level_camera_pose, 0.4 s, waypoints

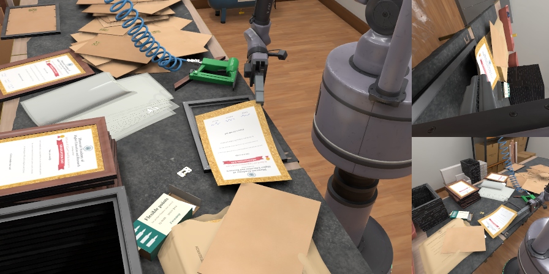R 174 720 1101, -3 35 -94, -1 -94 -35, 2. Camera 802, 1 62 79, 100 -2 0
R543680525497535406499406465002

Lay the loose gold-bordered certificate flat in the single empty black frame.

R541684540497536407499407464000
